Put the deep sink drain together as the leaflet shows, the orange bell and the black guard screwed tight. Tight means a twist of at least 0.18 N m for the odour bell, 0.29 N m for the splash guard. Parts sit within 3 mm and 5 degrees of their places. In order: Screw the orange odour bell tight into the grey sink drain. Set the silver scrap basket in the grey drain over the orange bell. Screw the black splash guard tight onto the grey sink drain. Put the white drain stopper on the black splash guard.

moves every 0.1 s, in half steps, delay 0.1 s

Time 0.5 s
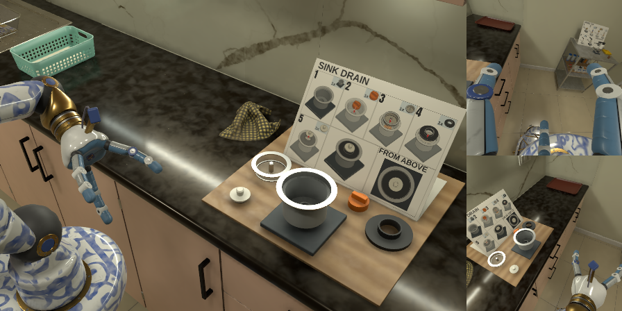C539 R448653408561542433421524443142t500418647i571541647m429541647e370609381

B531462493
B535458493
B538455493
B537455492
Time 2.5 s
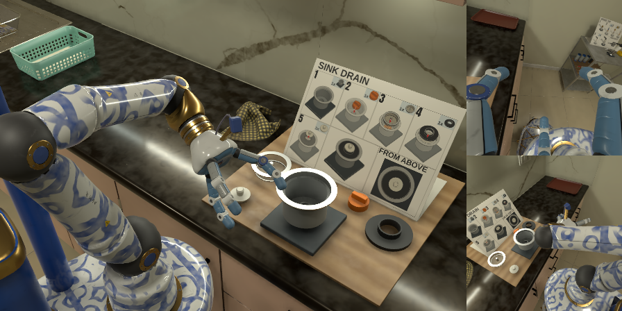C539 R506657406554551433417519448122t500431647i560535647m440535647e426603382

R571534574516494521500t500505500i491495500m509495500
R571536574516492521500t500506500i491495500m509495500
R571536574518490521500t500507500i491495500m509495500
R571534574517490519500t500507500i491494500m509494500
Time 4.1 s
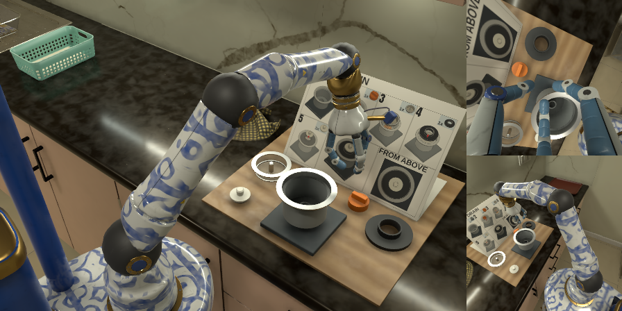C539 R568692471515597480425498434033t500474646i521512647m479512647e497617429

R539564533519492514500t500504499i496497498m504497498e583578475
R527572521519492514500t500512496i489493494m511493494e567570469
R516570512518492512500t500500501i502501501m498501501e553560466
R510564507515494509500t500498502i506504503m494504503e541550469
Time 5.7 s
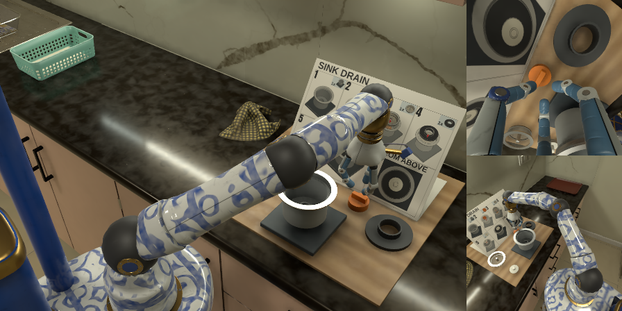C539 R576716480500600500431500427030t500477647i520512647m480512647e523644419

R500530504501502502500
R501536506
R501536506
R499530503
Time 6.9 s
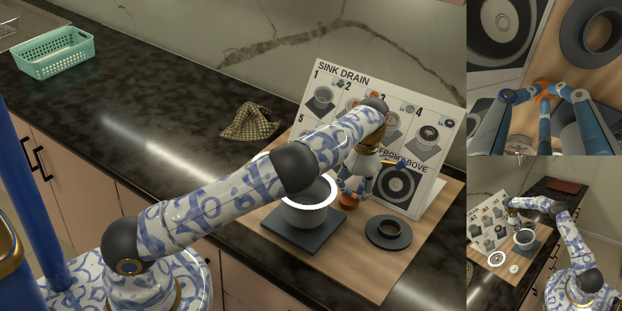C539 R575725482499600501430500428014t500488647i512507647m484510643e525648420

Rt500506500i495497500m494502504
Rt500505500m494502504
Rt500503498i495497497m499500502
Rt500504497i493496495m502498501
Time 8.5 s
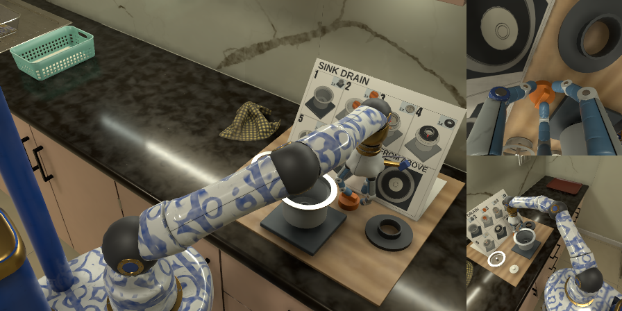C539 R576725481499600501430500429034t500477647i520512647m475514643e525648420

R496472502m477513504
R500462500m496502500
R500462500m511494499
R500470500m516492499
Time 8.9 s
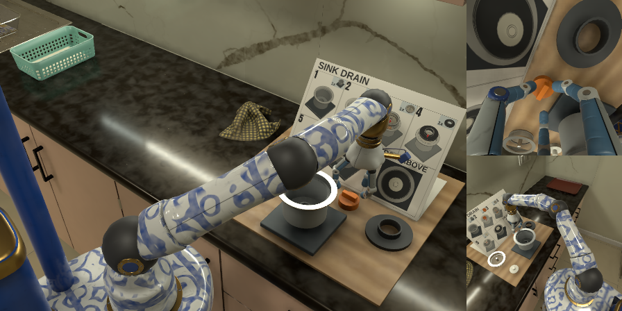C539 R576720481500600500430500429051t500477647i520512646m452527648e524646420

R500482500m513493499
R500492500m509495499
Rm506497499
Rm505497500
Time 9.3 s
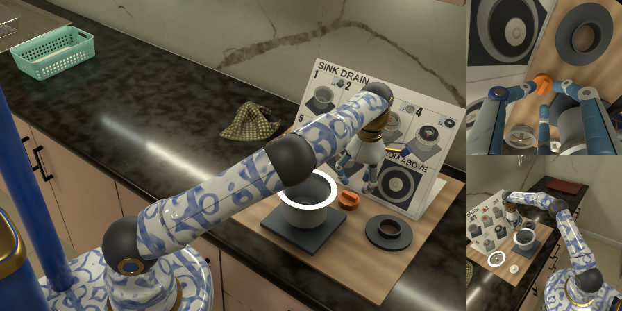C539 R576715481500600500430500429039t500477647i520512646m469518647e523644420

Rm505497500
Rm505497500
Rm504498500
Rm504498500
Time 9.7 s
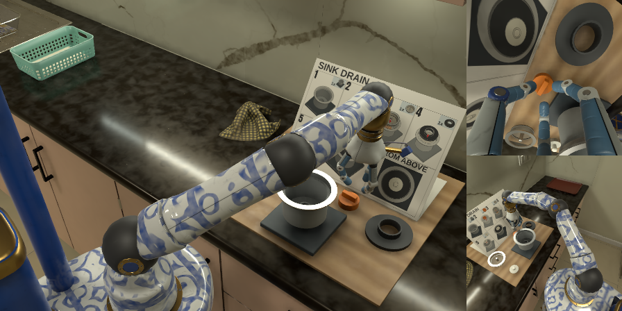C539 R576715481500600500430500429034t500477646i520512646m475514647e523644420

Rm504498500
Rm504498500
hold
hold
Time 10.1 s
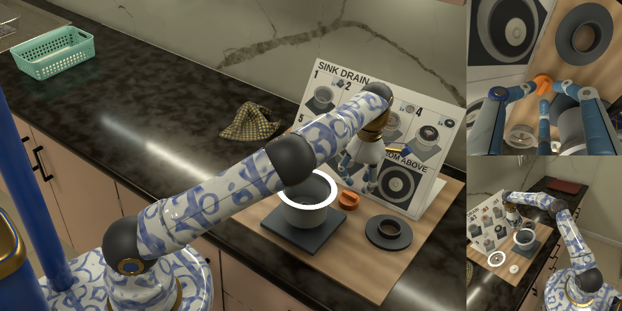C539 R576715481500600500430500429031t500477646i520512646m479512647e523644420

R494504501
R486508504
R480518504500498500500
R476528504
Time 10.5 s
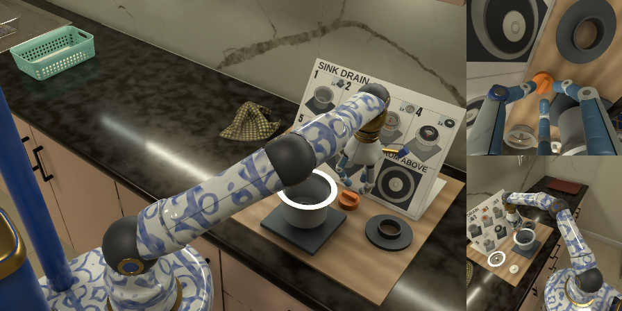C539 R574717482500600500430500428030t500477646i520512646m480512647e523643420

R479534503
R486536502e508512492
R494532501
R498526501t500502500i498499500m502498500
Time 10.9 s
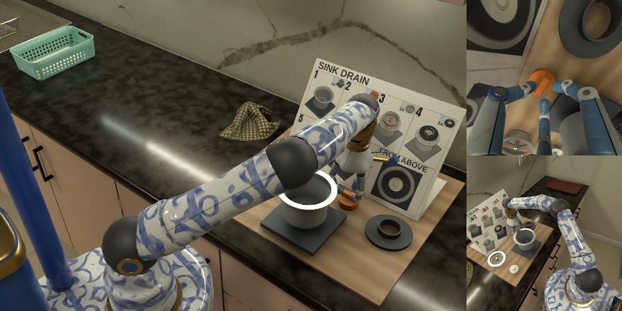C539 R570724482500600500431500428030t500477646i520512646m480512647e523644418

R498516501t500505500i496498500m504497500
R500508500m504497500
R500504500t500505500i496497500m505498500
Rt500505500i496497500m505498500
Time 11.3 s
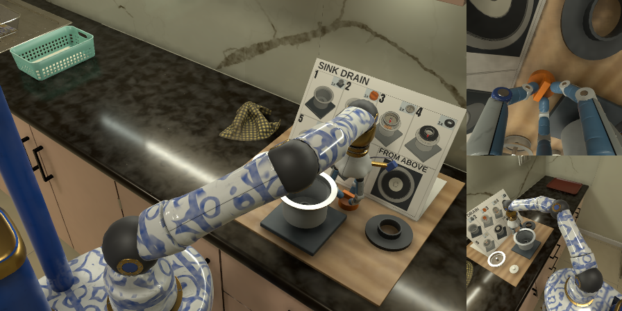C539 R570728482500600500431500428022t500481647i517510646m484509647e524646418

Rt500502500i496497500m505497500
Rt500499500i496497500m505497500
Ri500500499m505496500
Ri501500499m506496499
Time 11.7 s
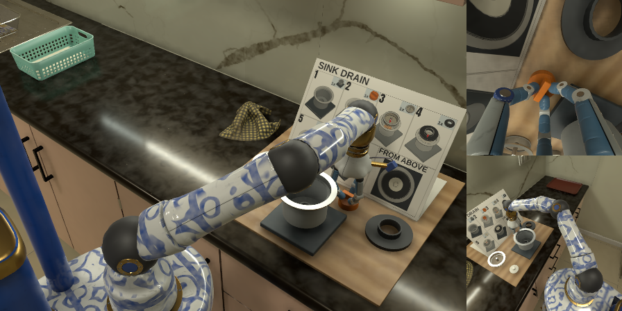C539 R570728482500600500431500428016t500482647i514508647m488508648e524646418

Rm506496499
Rt500503498i498499499m504497497
R500498500t500509496i491495496m509494494
R500492500t500514494i485492492m514491490
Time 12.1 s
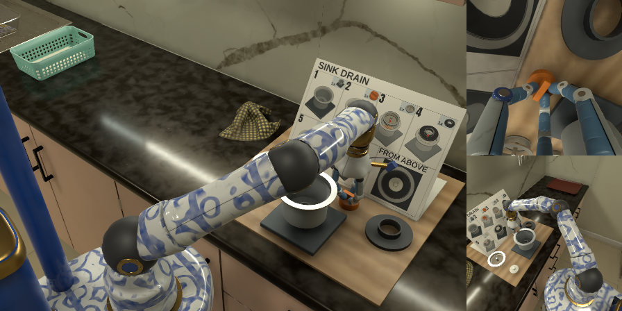C539 R570728483500600500431500428014t500481647i514508646m492506647e524646418

R500484500500498500500t500514494i486492492m514489490
R499468498t500514494i491493495m512488491
R497450499500496500500m511487491
R495432498500494500500i493493495
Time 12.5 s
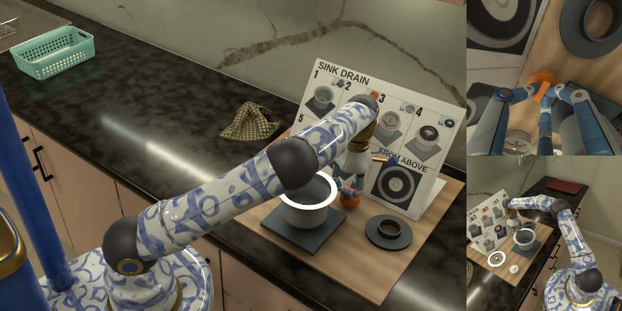C539 R570722482500600500432500427007t500483646i508506644m495506646e523644418

R494418496500490500500i493492495m510487492
R491408495500488500500e491480489
R487404495499486503500e505502481
R481414486498486501500t500513493m509486491e508506474
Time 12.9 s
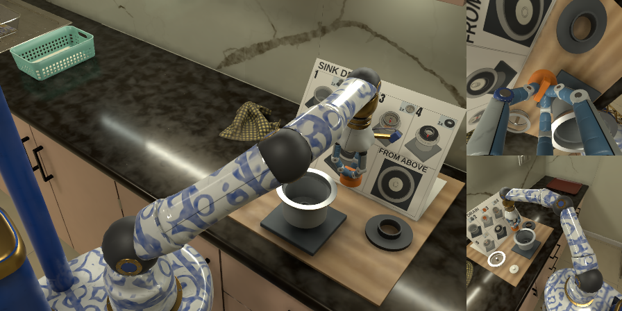C539 R568704482500600501438501422007t500483647i508505644m495506646e520638416

R470430481498486501500e503498466
R450450471501486502500e494482452
R434472463499486503500i494493496m508486492e484470437
R422490458498486501500e477468432
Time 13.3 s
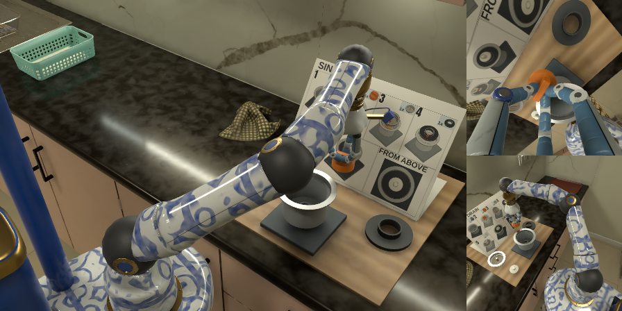C539 R559690477500600501447501415007t500482646i508505644m495505646e520636408

R420502456498486501500
R429510461499488503500
R443514468500490504500
R460516478t500515493i495493496m507486492
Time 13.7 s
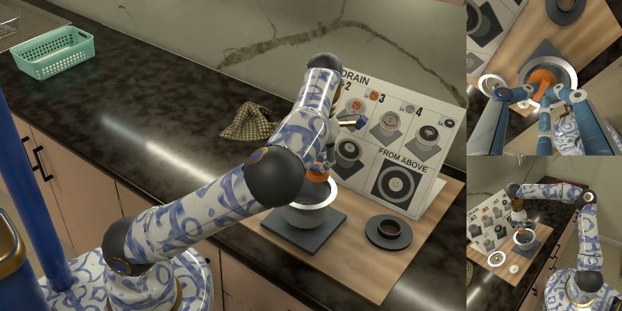C539 R543690468501600500455500410007t500482646i508505644m494505646e515630393

R477514488501496502500
R491508495
hold
Ri496493496m507485492
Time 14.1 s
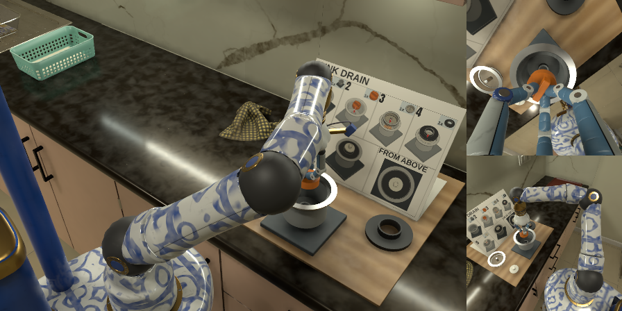C539 R539693466500600500458501409007t500482646i508505644m494505646e513629389

hold
hold
Ri497492497
hold
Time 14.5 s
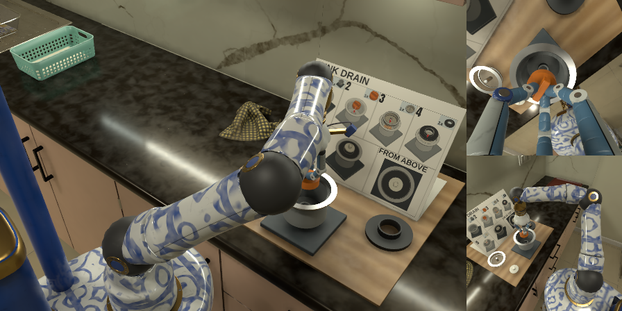C539 R539693466500600500458500409007t500482646i508505644m494505646e513629389

hold
R498504501
R497512499m507486493
R497526499
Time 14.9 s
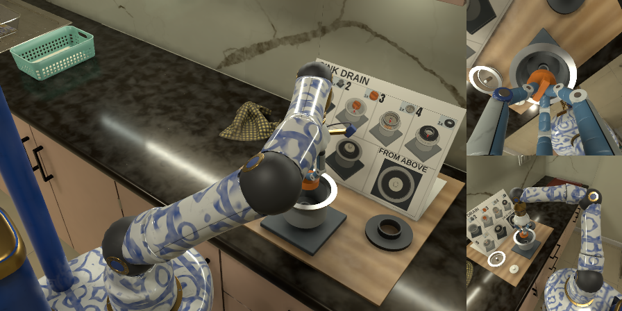C539 R539694466500600500458500409007t500482646i508504644m494505646e513629389

R499538498
R500548500
R500554500i498491496
R500552500e517522499
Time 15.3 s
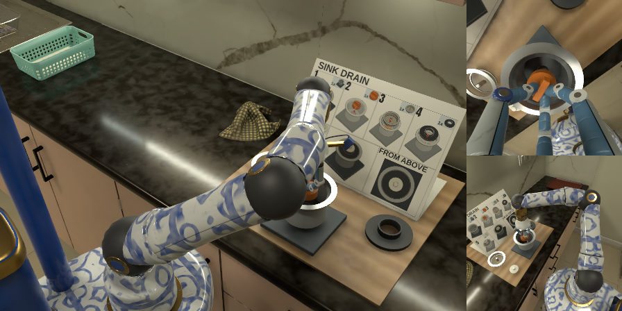C539 R539703466500600500458500409007t500482647i508504644m494505646e515631388

R500546500e514522498
R497538499
R498530501
R500520500
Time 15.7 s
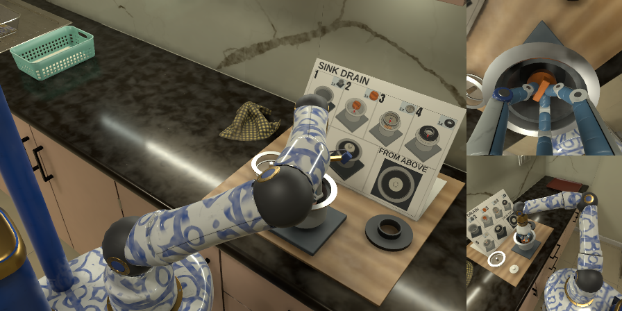C539 R538713466500600500458500409007t500482647i509504644m495505646e518635388

R502514499
R500510500t500516492i498491497m506487493
R500506500
hold
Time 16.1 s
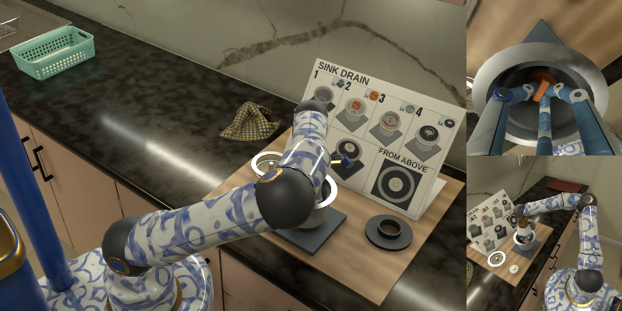C539 R538716465500600500458500409007t500482646i509505644m494505646e519637388

hold
hold
hold
hold
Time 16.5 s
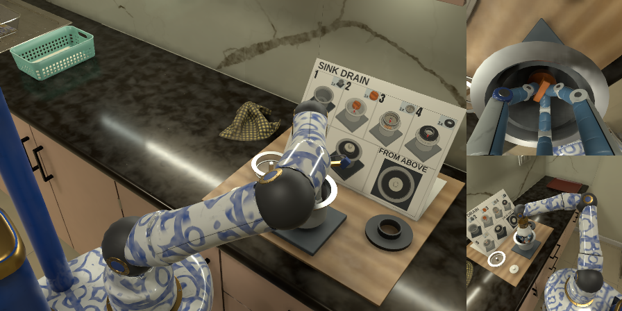C539 R538716465500600501458500409007t500483646i509505644m494505646e519637388

R501502502500516500500t499525485i489486490m515481485
R500502504500534500500t499532478i481482482m523477476
R500502504500562500500i480482482
R500502504500586500500t500529481e486474517
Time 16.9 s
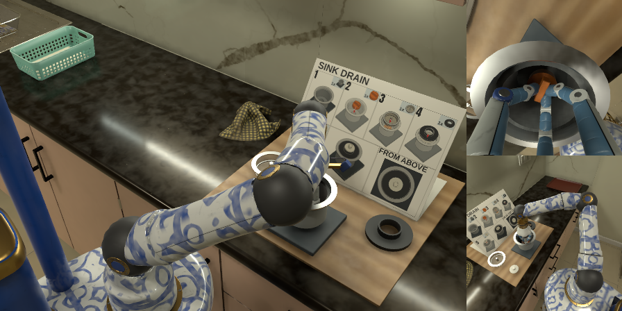C539 R538716466500600501442500419006t500484645i508504644m496506645e518635389

R501500506500600500500t500528482m520475477
R501500506500606500500
R502500505500606500500
R502500505500606500500t500522488i484488488m518482483e480472524
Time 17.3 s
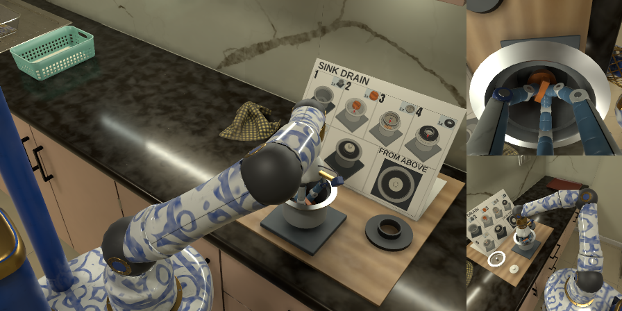C539 R538716467500600500402500482006t500484645i508504644m497506645e513628394

R504500505500606500500t500508497i495495497m506493496
R506500504500606500500t500499500i501500500m499500500
R506500504502606499500
R507502501502606499500e478478525
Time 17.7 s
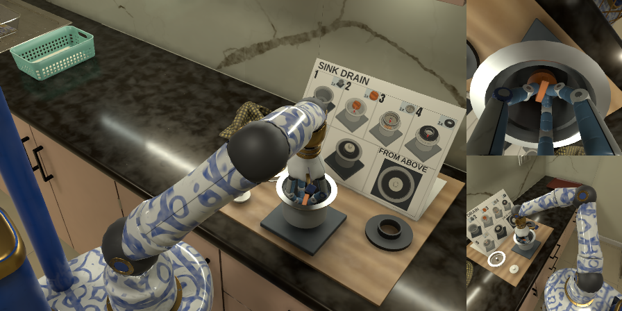C539 R539716468500600499419500559009t500482646i510505645m497508646e509622400

R506500499500606500500
R506500499500606500500
R505500498500606500500m499496500e479484522
R505500496500606500500t500502499
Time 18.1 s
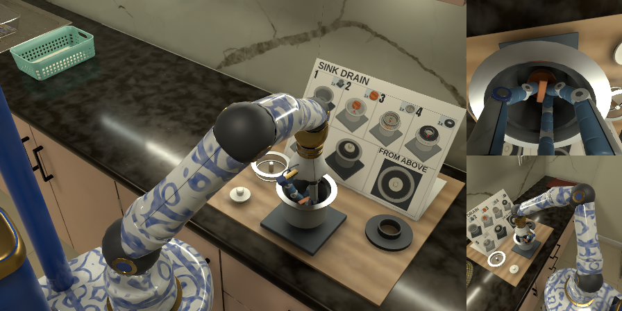C539 R540716468500600500488500599011t500481646i511505644m497509645e503617406

R505500496500606500500m499495500
R502500495500606500500t500503499i498500499
R501500493500606500500m498494499e481488517
R499500494500606500500
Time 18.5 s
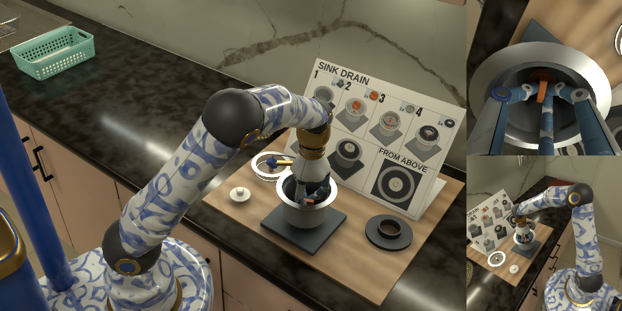C539 R541716467500600499564501577010t500482646i510505644m497509646e499614411

R498500495500606500500t500503499m498493499
R498500495500606500500i499499500
R496500495500606500500m499492499
R494500496500606500500m499492499e482490514
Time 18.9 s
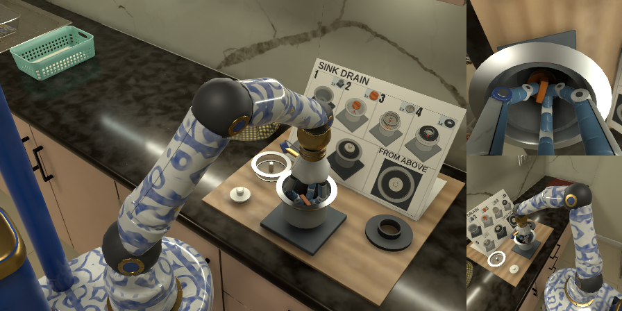C539 R541717466499600500600501506010t500482646i510506644m496508645e495611415

R492500497500604500500i499499499
R493500499500606500500t500503498m500491498
R492500501500606500500
R492500501500604500500t500504498i498498499m500491498
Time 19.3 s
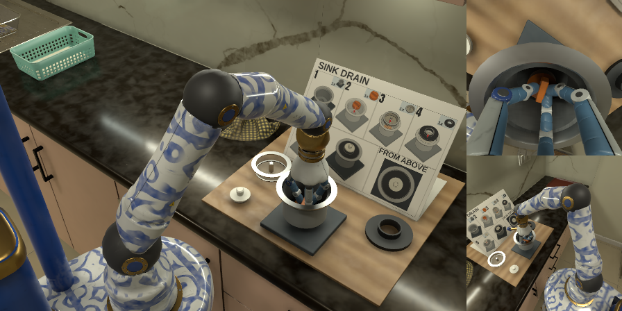C539 R540717465499600500572500431010t500482645i510506644m495508646e491609419

R493500503500604500500m500490498e486496513
R492500506500606500500e488496512
R492500508500606500500i498497499
R495500509500602500500m501490497
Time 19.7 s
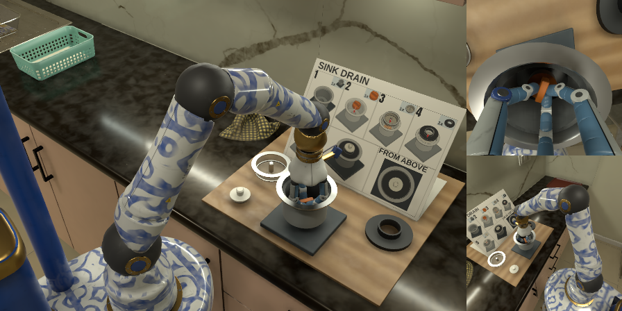C539 R539717465500600500500500400009t500482645i509506644m495508646e487608422

R495500509502592499500m501489497
R497500508502580499500
R500500509500566500500i497498498m499487497
R500500509500556500500i497499498e479502533
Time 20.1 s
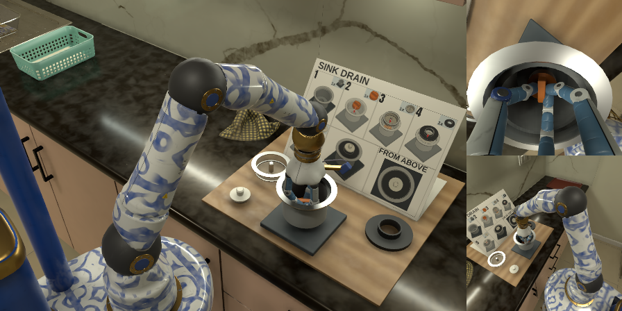C539 R538717466500600500437500422010t500482645i511504645m498509645e484608426

R500502509500548500500t500505498i498500499e460504559
R500502509500544500500i497501499e453510573
R501500508499534498500t500506498e463512560
R503500507499522498500m493486499e474510540
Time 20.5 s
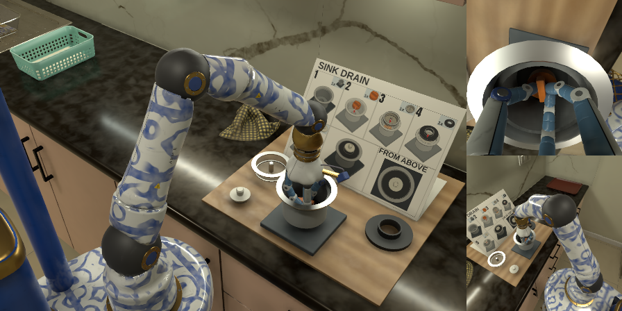C539 R538717466499600500414500449012t500482645i512503645m502510643e478609436

Rt500507497i496501499m492485499e488506523
R502500505i497501499m490484500
Rt500507497m489483501
Rm488482501
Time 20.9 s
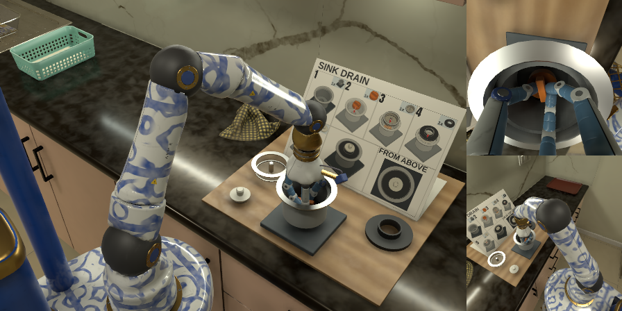C539 R538717466500600500411500454013t500482646i512503645m503511643e474610441

Rt500508497i496501499m487481501
Ri495502499m486481501
Rt500508496i496501499m485480501
Rm484479501
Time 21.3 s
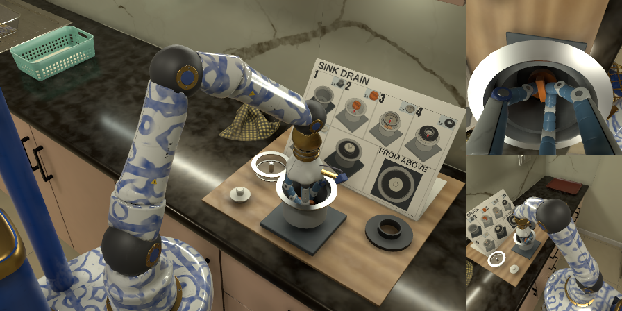C539 R538717466500600500411500454012t500482646i512504645m502511643e474610441

R502500505500498500500t500509496i497501499m482479501
R502498505500484500500t500509496m481478501e495504509
R502494504499472498500t500509495m480478500
R502488505499478498500t500510495m481477500
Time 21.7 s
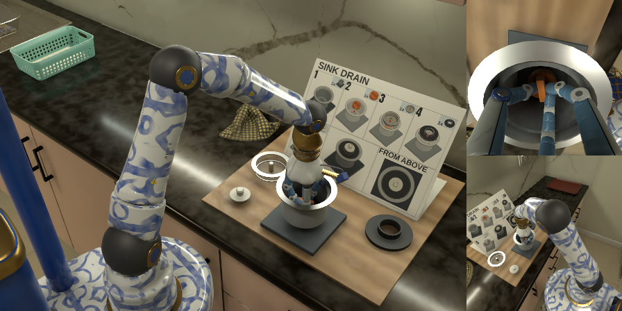C539 R538717466500600500415500447011t500482646i512504645m500510644e474610442

R502478505500488500500m482477499
R501456508500484500500m482475499
R500436509500470500500m483475498
R497420512500450500500t500501500i501501500m493490499
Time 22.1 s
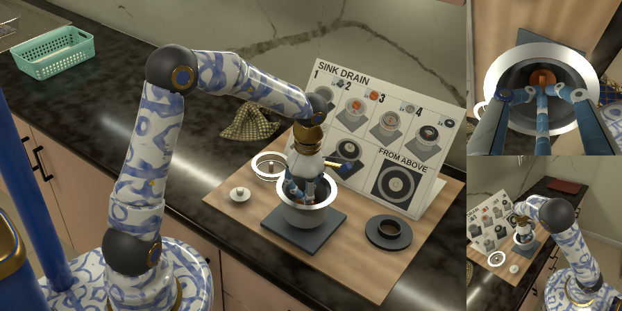C539 R538710467500600501424501435009t500490642i510505644m485492645e473609439

R494414516498432501500t500490504i505503501m500517502
R488422533498420501500t500486505i508505502m498519502
R480444559498414501500t500490504i507505502m496514502
R473468582498412501500i505504501m498510501
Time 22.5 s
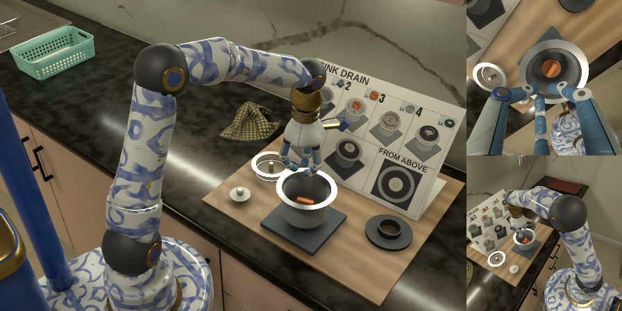C539 R536693473500600500468500405021t500480645i515508646m482503646e469605433

R466488598498412501500
R463498606500414500500
R464502607501414502500m500502500
R464504603501414502500
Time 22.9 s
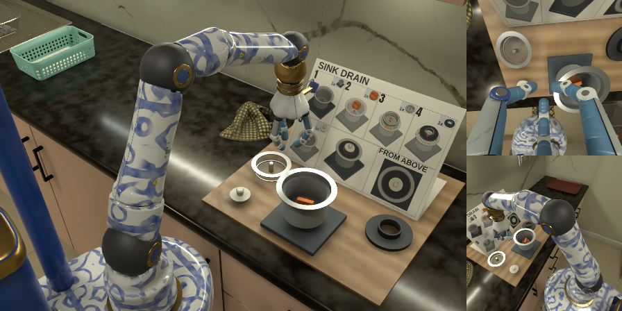C539 R529690495500600499534499406027t500478647i518511646m481510647e470608440

R468512597502414499500
R474528579502416499500
R481548556501420502500
R490568533501426502500
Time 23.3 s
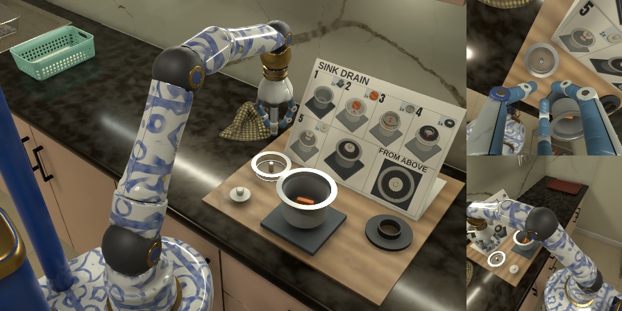C539 R523694514500600499584499446028t500478647i519511646m481511647e474615450

R496580515503430501500
R498578505502438499500
R499568503502448499500
R500548500500462500500
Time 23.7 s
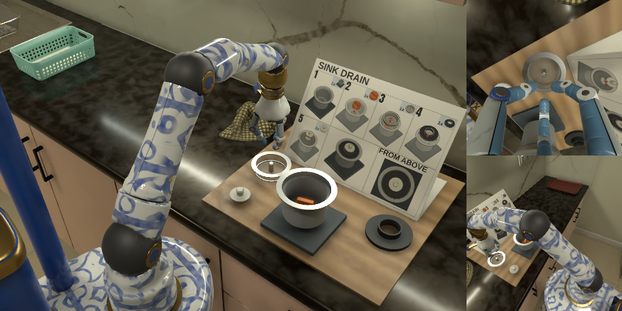C539 R522711517500600499600500494028t500478647i519511646m481511647e478620454

R500528500500476500500
R500514500
R500504500502498499500
hold
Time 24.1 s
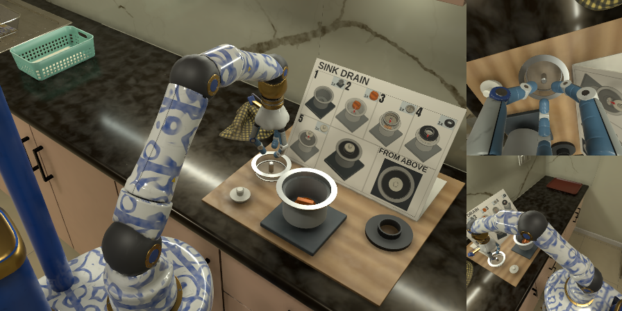C539 R522717518500600499600500510028t500478647i519511646m481511647e480622456

hold
hold
hold
hold
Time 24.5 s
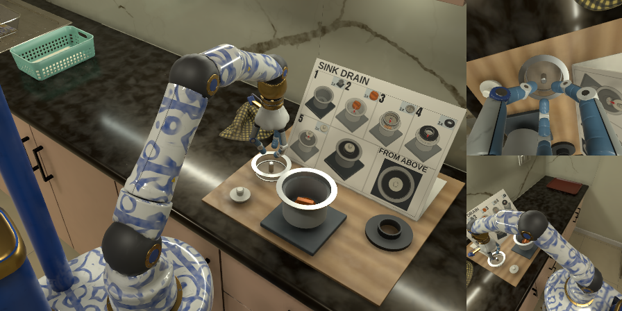C539 R522717517500600500600500510028t500478647i519511646m481511647e480622455

hold
R500506500
R500512500
R500520500
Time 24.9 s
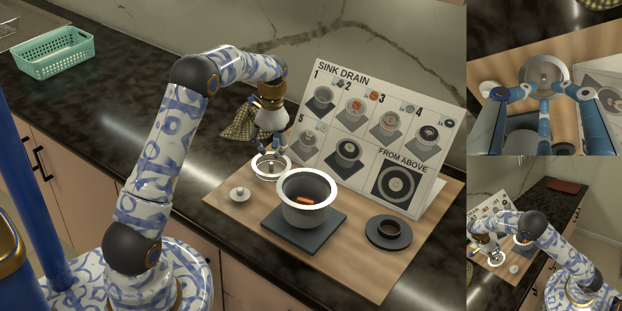C539 R522718517500600500600500510028t500478647i519511646m481511647e480622455

R501530497
R501536497
R499536498
R499530498
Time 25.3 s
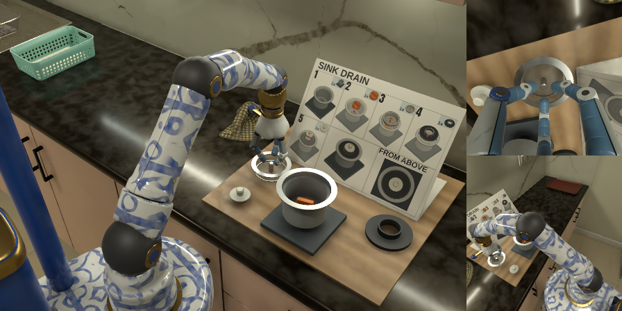C539 R522725517500600500600500510028t500478647i519511646m481511647e481624457

R500522500t500503500i499499500m503499500
R500514500t500505500i497498500m504497500
R500508500t500505500m504497500
Rt500505500i496498500m505497500
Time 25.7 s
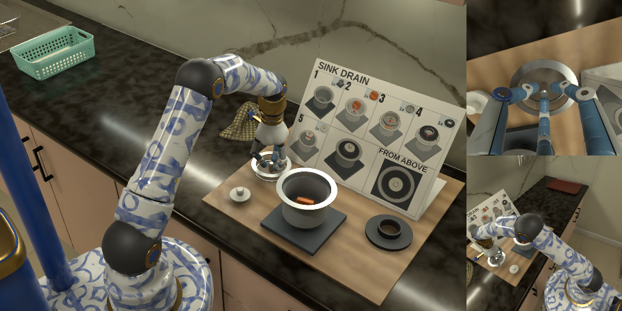C539 R522729517500600500600500510022t500482647i517510646m483510647e482626458

Rt500505500i496498500m505498500
Rt500505500i496498500m505498500
R500500500t500505500i496498500m505497500
Rt500500499i496498500m501499499
